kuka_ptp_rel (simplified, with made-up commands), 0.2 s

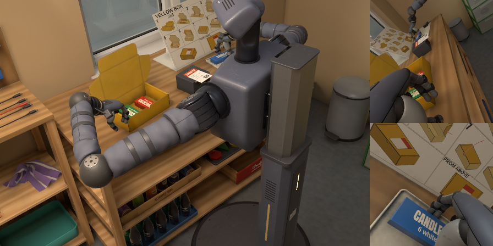R joints 39 71 -44 75 67 -48 16, 569 -566 25, 0 0 -100, 97 -23 -1, 61, tips 15 8 124, 24 84 125, 7 84 125, -10 40 66, -21 39 59. L joints 55 71 -54 109 118 -68 -57, 443 242 142, 2 -16 -99, -9 98 -17, 30, tips 14 -24 125, 24 -69 125, 7 -69 126, -10 -40 66, -21 -40 60. Torso joints 601. Base. Camera -571 940 1064, 55 -57 -62, -75 -66 -6

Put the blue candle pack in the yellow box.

R: PTP_REL {A1 0.06, A2 -0.09, A3 -0.02, A4 -0.14, A5 0.02, A6 -0.01, A7 -0.10}
R: GRIP(61.3)
L: GRIP(30.0)
